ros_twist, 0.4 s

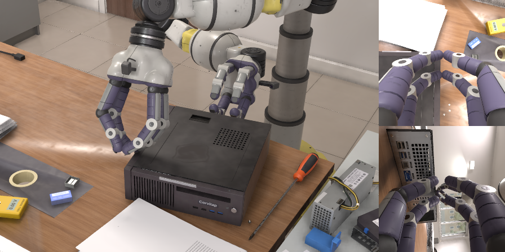R 766 186 110, 94 32 11, -11 -4 99, 14, tips 30 -20 234, 29 20 234, -29 20 234, -29 -19 235. L 1101 136 129, 47 16 -87, 32 -95 0, 0, tips 30 15 232, 29 -9 232, -29 -11 231, -29 12 232. Camera 1924 925 930, -67 -50 -55, -61 79 2

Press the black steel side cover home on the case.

right_twist: {linear: {x: 0.000, y: 0.001, z: 0.000}, angular: {x: 0.00, y: 0.00, z: 0.00}}
right_gripper: {position: 0.014}
right_thumb: {thumb_x: 0.000, thumb_y: 0.000, thumb_z: 0.000}
right_index: {index_x: 0.000, index_y: 0.000, index_z: 0.000}
right_middle: {middle_x: 0.000, middle_y: 0.000, middle_z: 0.000}
right_ring: {ring_x: 0.000, ring_y: 0.000, ring_z: 0.000}
left_twist: {linear: {x: 0.000, y: 0.001, z: 0.000}, angular: {x: 0.00, y: 0.00, z: 0.00}}
left_gripper: {position: 0.000}
left_thumb: {thumb_x: 0.000, thumb_y: -0.059, thumb_z: -0.026}
left_index: {index_x: 0.000, index_y: 0.081, index_z: -0.043}
left_middle: {middle_x: 0.000, middle_y: 0.078, middle_z: -0.041}
left_ring: {ring_x: 0.000, ring_y: -0.079, ring_z: -0.042}
